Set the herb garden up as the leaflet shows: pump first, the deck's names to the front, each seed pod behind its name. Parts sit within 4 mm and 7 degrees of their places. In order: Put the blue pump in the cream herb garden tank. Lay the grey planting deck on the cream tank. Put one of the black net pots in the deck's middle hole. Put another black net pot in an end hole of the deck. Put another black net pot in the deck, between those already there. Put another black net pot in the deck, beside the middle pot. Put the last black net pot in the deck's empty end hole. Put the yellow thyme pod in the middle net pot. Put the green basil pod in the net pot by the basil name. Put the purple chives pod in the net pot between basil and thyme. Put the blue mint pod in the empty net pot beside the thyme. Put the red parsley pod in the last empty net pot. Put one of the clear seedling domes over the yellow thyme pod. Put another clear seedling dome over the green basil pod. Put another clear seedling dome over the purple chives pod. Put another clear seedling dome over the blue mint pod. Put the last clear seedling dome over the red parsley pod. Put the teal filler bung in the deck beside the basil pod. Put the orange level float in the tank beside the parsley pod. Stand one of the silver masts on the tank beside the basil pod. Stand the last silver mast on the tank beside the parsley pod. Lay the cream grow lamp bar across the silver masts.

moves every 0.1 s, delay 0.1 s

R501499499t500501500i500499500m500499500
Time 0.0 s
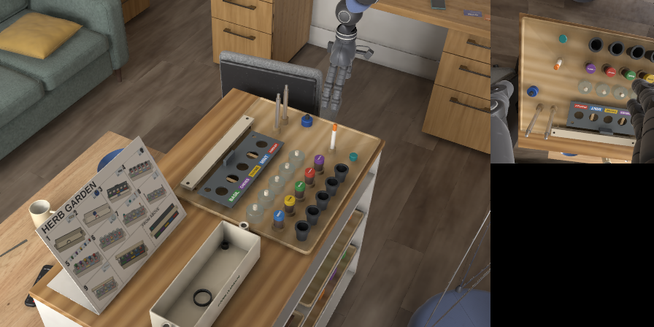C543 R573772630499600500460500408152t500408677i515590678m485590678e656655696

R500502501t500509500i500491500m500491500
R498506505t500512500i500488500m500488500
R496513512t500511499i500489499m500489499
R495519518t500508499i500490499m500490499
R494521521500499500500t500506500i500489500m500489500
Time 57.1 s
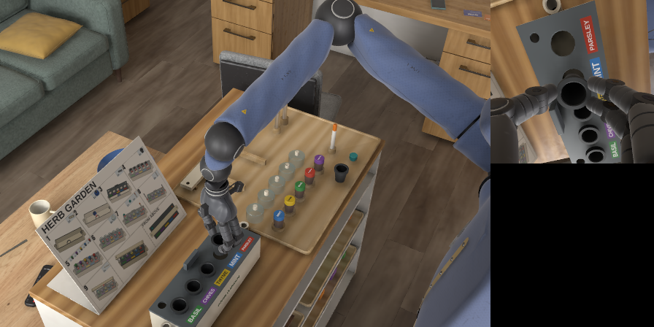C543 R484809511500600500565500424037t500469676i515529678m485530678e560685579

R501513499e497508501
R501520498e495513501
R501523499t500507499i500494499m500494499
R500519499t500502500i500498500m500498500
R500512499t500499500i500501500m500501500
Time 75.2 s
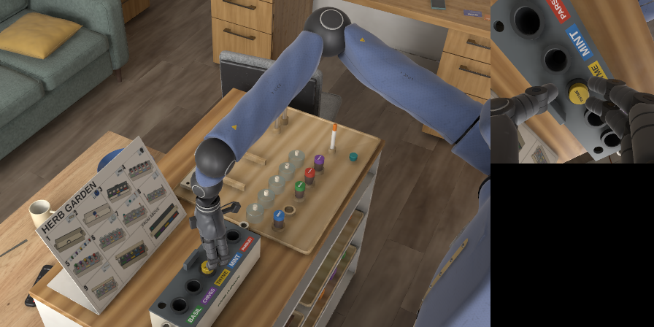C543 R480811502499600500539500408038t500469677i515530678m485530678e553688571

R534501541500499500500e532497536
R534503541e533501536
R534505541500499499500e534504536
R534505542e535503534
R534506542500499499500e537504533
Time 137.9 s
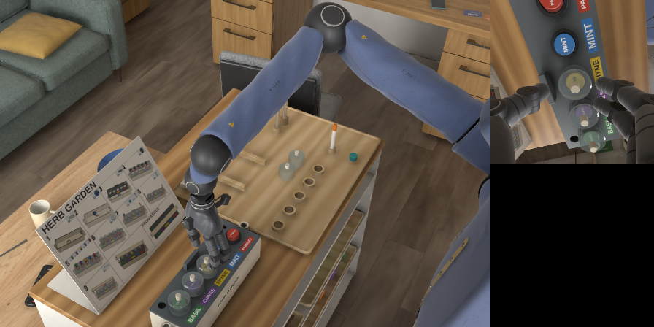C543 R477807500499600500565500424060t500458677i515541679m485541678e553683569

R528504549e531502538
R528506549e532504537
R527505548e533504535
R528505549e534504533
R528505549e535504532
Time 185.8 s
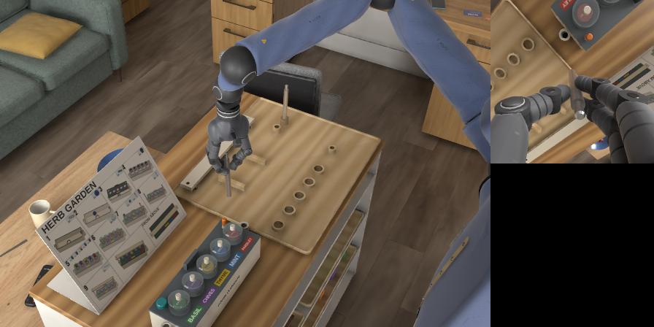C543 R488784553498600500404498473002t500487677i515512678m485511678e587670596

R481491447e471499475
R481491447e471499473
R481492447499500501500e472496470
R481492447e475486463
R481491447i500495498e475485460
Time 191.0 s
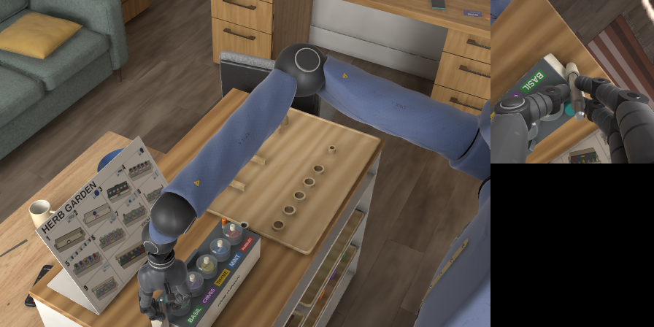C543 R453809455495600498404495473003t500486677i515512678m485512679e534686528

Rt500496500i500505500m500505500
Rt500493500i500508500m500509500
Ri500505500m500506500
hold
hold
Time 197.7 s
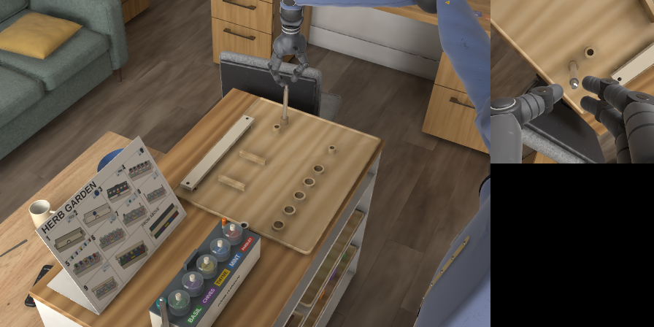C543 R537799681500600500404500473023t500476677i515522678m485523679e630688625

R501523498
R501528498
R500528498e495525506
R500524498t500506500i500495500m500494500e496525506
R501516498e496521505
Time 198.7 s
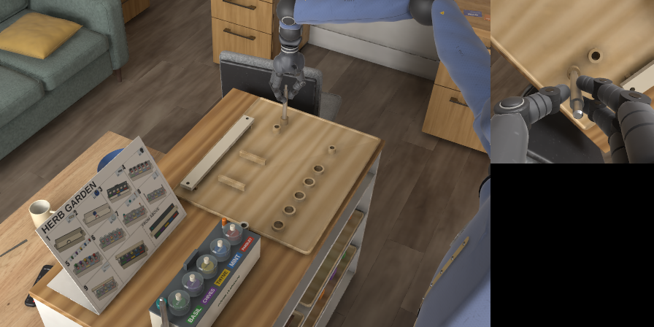C543 R537816681500600500404500473004t500486677i515514679m485513679e630699628

Rt500503498i500498499m500497498
Rt500506497i500498498m500497497
Rm500498498
R501497498i500497499m500497499
Ri500496499m500496499
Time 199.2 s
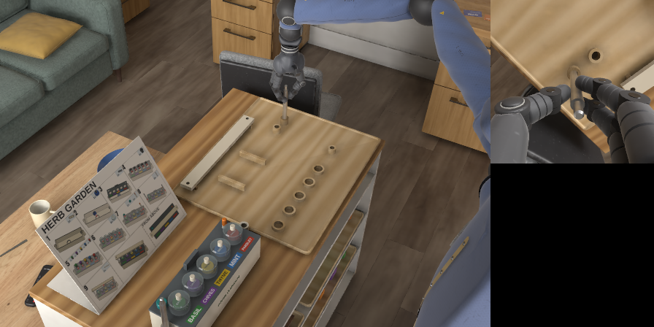C543 R537816681500600500404500473002t500487677i515513678m485511678e630700628

hold
hold
R501492499
R500484498
R499477493
R497475485
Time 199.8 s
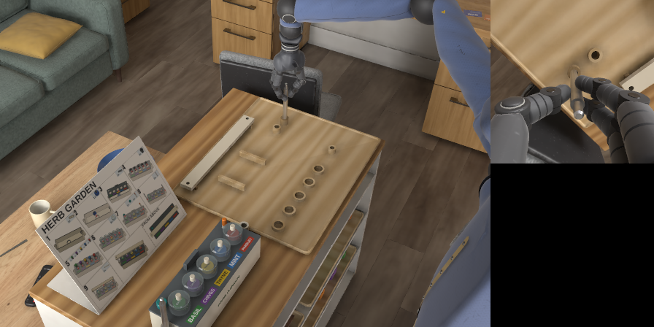C543 R537813681499600500404499473002t500487676i515513678m485511678e631698628

R493479470
R489486456
R486490448e500495499
R486491446e497494498
R486492445e496496498
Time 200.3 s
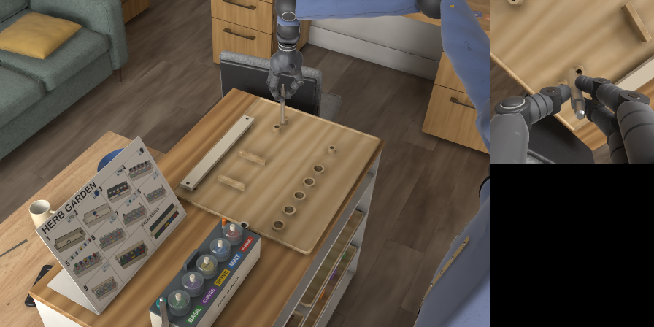C543 R533805664499600501404499473002t500487676i515513678m485511678e634693627

R486494445e494498498
R485493444e492499498
R485493444499500501500e490497497
R486493444
R486492444
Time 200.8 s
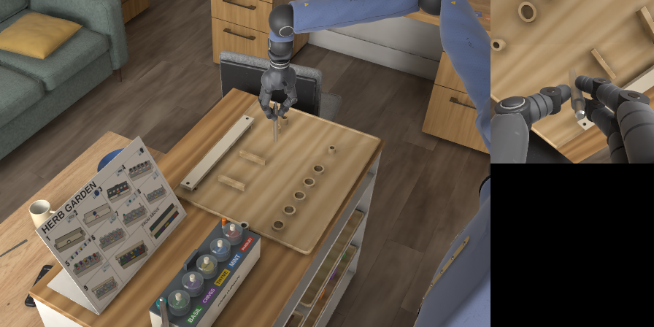C543 R526802639499600501404499473002t500488676i515513678m485511678e632690626

R486493444e483497495
R485493445e482496494
R485493445e481497494
R486493445499500501500e480497493
R486493445e479498493
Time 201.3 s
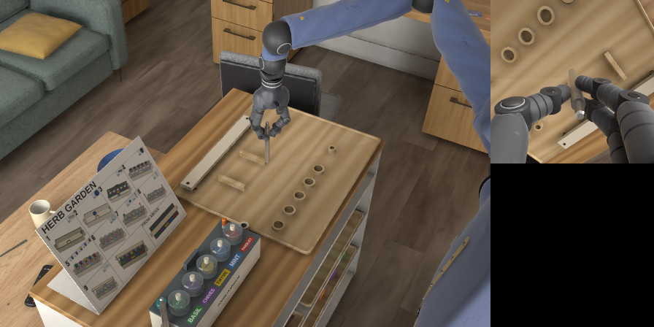C543 R518799606498600501404498473002t500488676i515513678m485511678e624687623

R486493445e476497491
R485493445e474496490
R485494445e472494487
R485494445499500501500e472482481
R486494445e472481479
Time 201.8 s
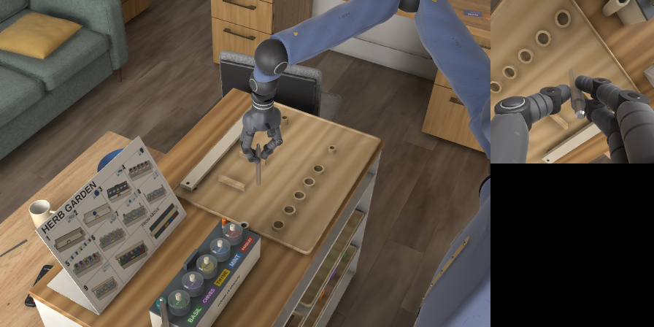C543 R511796578497600500404497473002t500488676i515513678m485511678e611683616

R486492444e471487480
R487494445e470496482
R487494448e471498483
R488496453e473500484
R491497464e480501488
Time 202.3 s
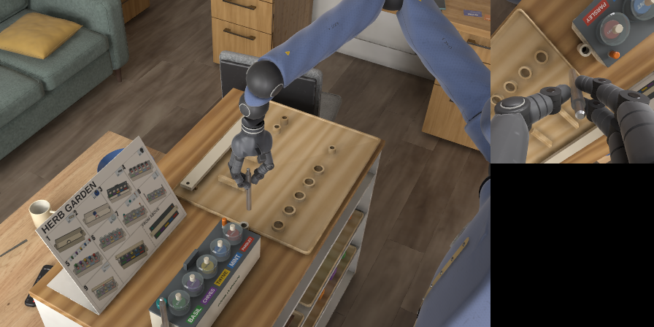C543 R504794549497600500404497473002t500488676i515513678m485511678e595675605

R495499478e488502493
R498498489
hold
hold
hold
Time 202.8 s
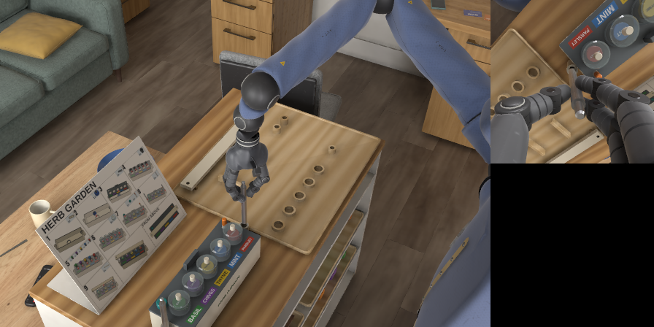C543 R501793538497600499404496473002t500488676i515513678m485511678e588675600

R500502500499500501500
R501504500498500502500
R502506500
R501507499499500501500
R500508498
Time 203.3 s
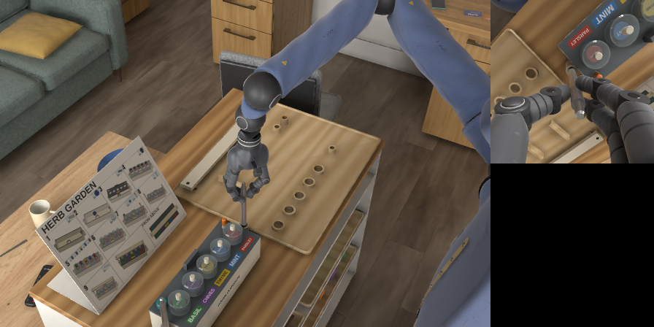C543 R501795539495600497404494473002t500488676i515513678m485511678e590677602

R500509498
R500513499
R501517499
R501518499e494510501
R500516498
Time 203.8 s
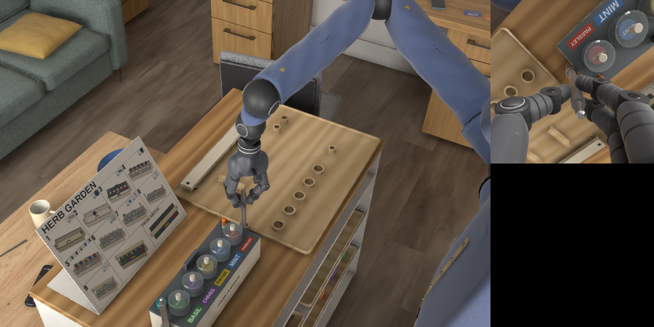C543 R501802539495600497404494473002t500488676i515513678m485511678e588682603

R500512498
R501509499
hold
hold
hold
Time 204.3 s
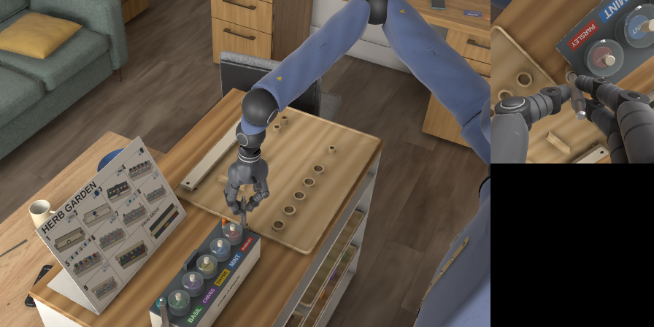C543 R501809539494600497404494473001t500488676i515513678m485511678e586685604

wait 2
Rt500503499i500497499m500497499
Rt500498499i500502499m500502499
Rt500492500i500506500m500508500
Rt500491500i500507500m500509500
R500499498t500493501i500507501m500509501
Ri500503500m500504500
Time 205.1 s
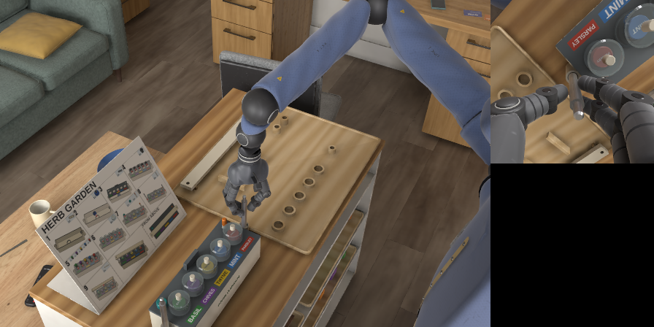C543 R501809539494600497404494473010t500483676i515516678m485515678e586685604

hold
hold
R501495499t500492500i500508500m500508500
R501488499t500483500i500516500m500516500
R500476498i500515500m500515500
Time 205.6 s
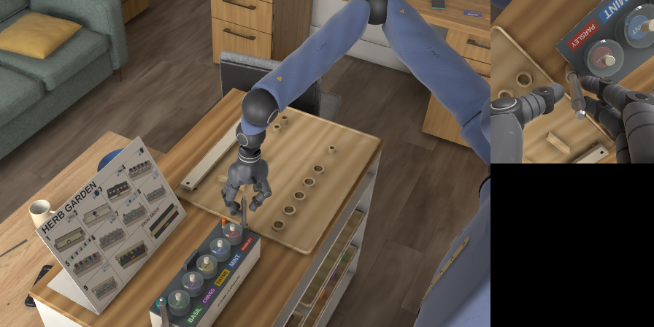C543 R501808539494600497404494473023t500476677i515522678m485522678e586685604

R500462498i500510500e509480496
R499455502501498500500e512475495
R498458508501495500500e513478497
R496472518500490499500e512487501
R493489530500484499500e510496504
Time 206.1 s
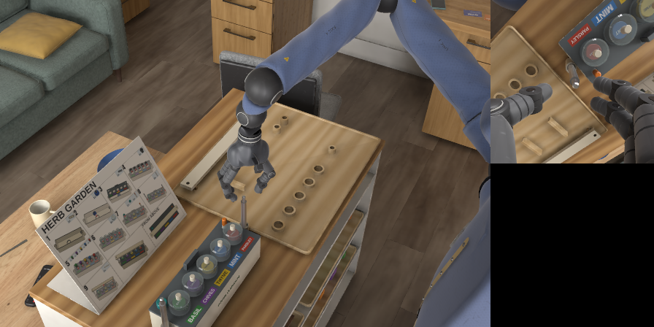C543 R501793540494600497404493471053t500462677i515537678m485537678e592674602

R493504535501481500500e507503506
R493509533501481500500e504505505
R493510529501481500500e502505504
R494512526501481500500e500506503
R495511525501481501500e500506503
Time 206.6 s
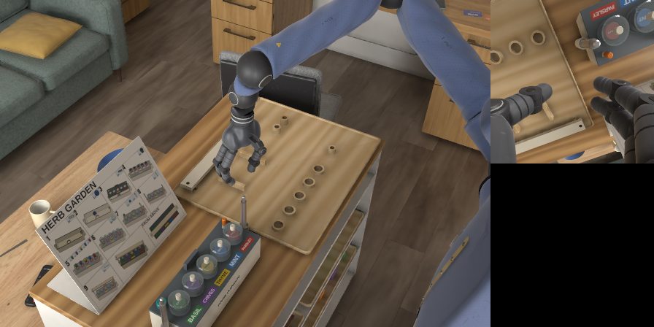C543 R497791557496600496419494441053t500461677i515537678m485537678e596674604

R495512525501481501500e499506503
R495511524501481501500
R495511523501481500500
R495511522502481500500
R495510522501481501500
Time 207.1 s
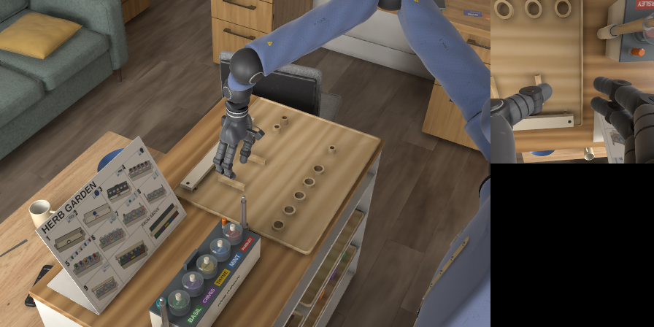C543 R494798571497600496445495416053t500461677i515537678m485537678e595676605

R495509522501481501500e498516506
R496509522501481500500e497517506
R496510522501481500500
R495510521501481501500
R495510520501481501500e495517505
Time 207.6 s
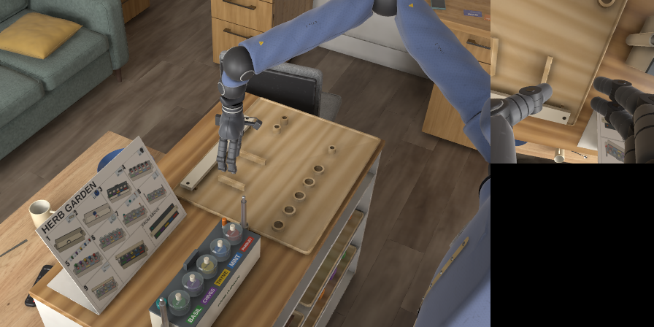C543 R491804584498600496478496403053t500461677i515537678m485537678e594680607

R495509521502481500500e495519505
R496510523502481500500
R495510522501481500500e494515502
R495509521501481501500e495518504
R496510522501481501500
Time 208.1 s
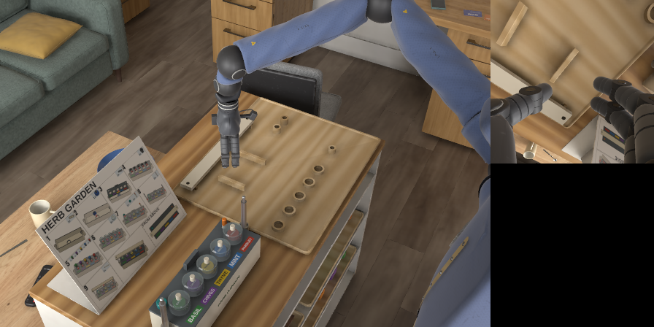C543 R488810596499600497514497401053t500461677i515537678m485537678e592687608

R495510523501481501500
R494510523501481500500e491515500
R495510523502481500500e490519501
R495512524502481500500
R495511525501480501500e490515499
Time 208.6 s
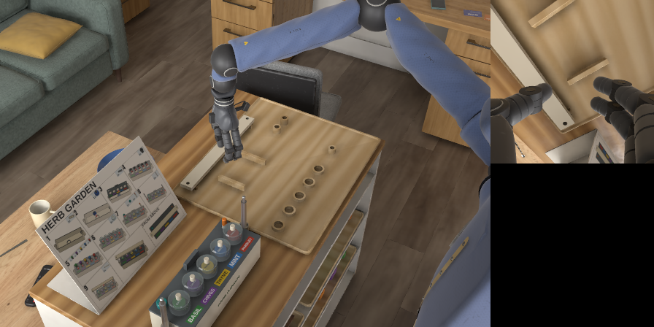C543 R484817609500600498547498412053t500461677i515537678m485537678e589693609

R494512526501480501500e490520500
R495513528501481501500e488521499
R493514529501481501500e487523498
R493516530502481501500e486526498
R494518531502482501500e484526496
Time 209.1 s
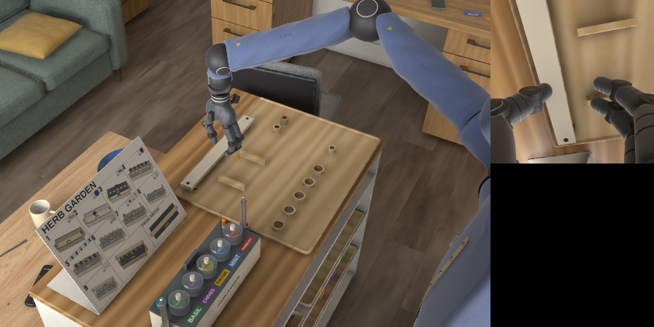C543 R481824624500600498575499434053t500461677i515537678m485537678e584701608

R495517527501486500500e485526495
R496514518501493500500e489526497
R498509509501498501500e492518498
hold
hold
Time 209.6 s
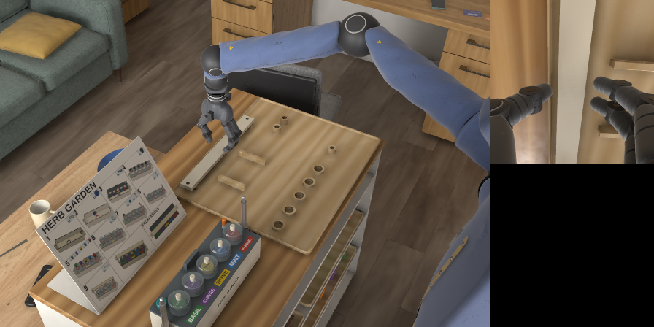C543 R478833636500600499587499451053t500461677i515537678m485537678e580712607

hold
hold
R500502498
R500507498
R501512498
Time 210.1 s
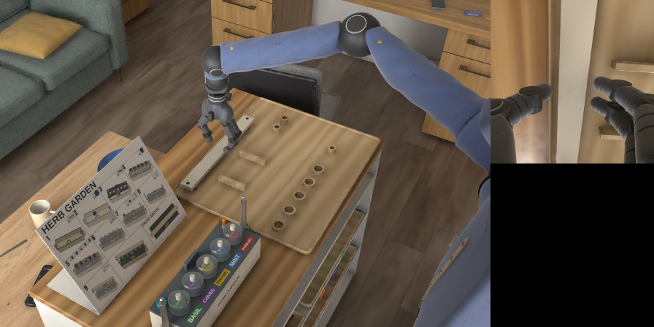C543 R478834636500600500587500451053t500461677i515537678m485537678e580712607

R501514499t500505500i500496500m500496500
R501511499i500495500m500495500
R500507499t500505500i500495500m500495500
R500502499t500505500i500495500m500495500
Rt500505500i500495500m500495500
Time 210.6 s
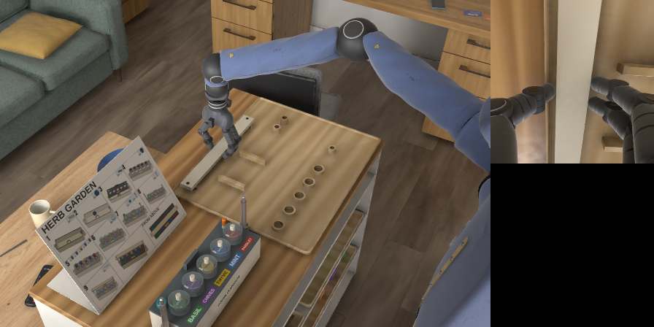C543 R478840636500600500587500451044t500466677i515533678m485533678e579716607

Rt500501500i500499500m500499500
Rt500510497i500493498m500493498
R501498499t500520493i500485496m500485496
R501492498t500527490i500480494m500480494
R501482498t500525490i500480494m500480494
R500467498t500526490i500479493m500479493
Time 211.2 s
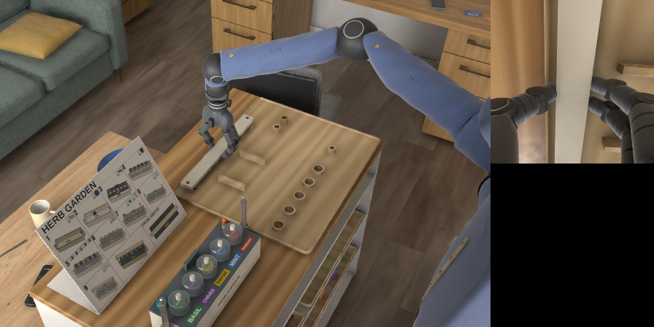C543 R478839636500600500587500451038t500470676i515531678m485530678e579716608

R500455497
R501447496
R500443495
R500442493500500499500
R500443491
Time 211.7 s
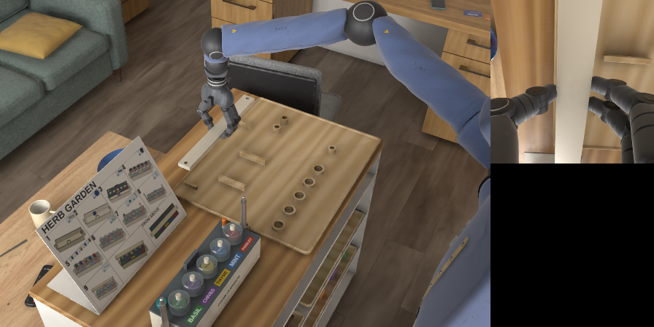C543 R478814635499600500587501451037t500470676i515531678m485530678e583703608

R500443489e496471488
R500444486e496471487
R500445482e496468484
R500447478e496467482
R500451471e497468482
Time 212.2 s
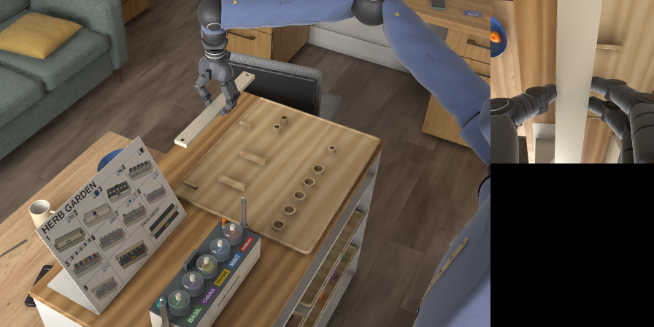C543 R478786629499600500587501451037t500470676i515531678m485530678e585685603

R499456463e498465480
R499466455e499471482
R499474450e499481487
R499480447e498482486
R499481447e497478483
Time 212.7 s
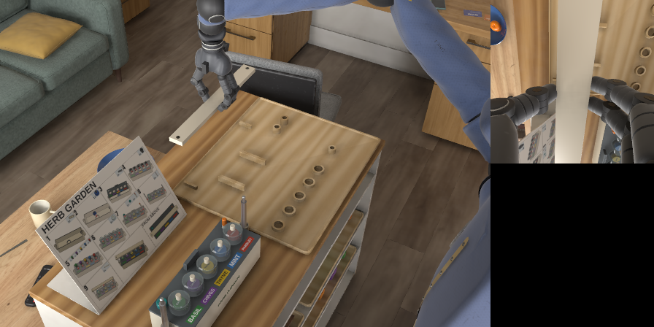C543 R478767607499600501587501451037t500470676i515531678m485530678e588667595

R499482446e496482484
R499481444e495488487
R499481445e494491488
R499482446e494484482
R499482447e494479477
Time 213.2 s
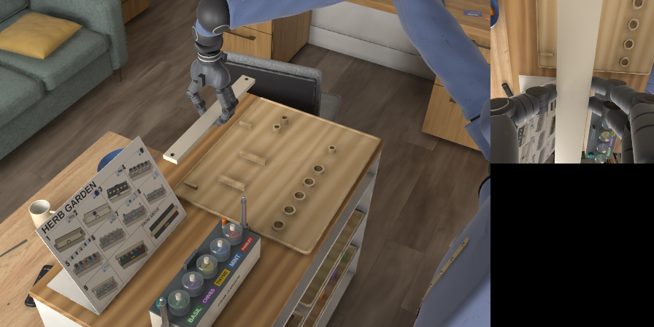C543 R477758579500600501587501451037t500470676i515531678m485530678e588657587

R499480446e493483478
R499481445e491489482
R499482446e490492483
R498481446e490490480
R498481446e492482471
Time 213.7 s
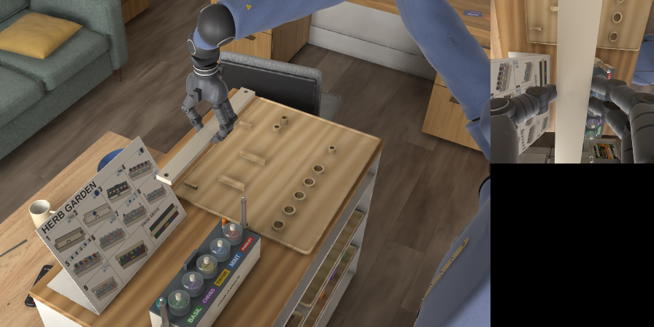C543 R477750553500600500587501451037t500470676i515531678m485530678e585647576

R499481445e492480469
R500481445e491487474
R499482446e488493478
R498487447e487496478
R498499447
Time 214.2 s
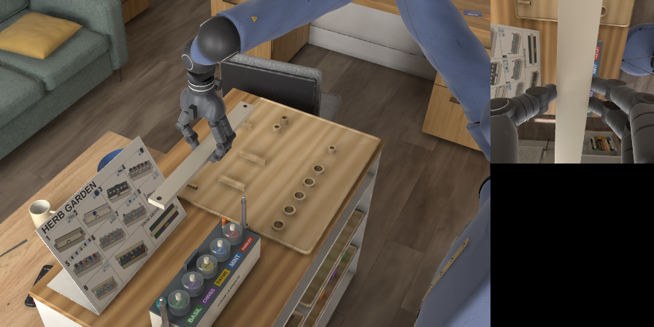C543 R477741522500600500587500451037t500470676i515531678m485530678e582638562

R499514449500500500500
R500530458
R500542468
R500549478e477527505
R500552484e477528506
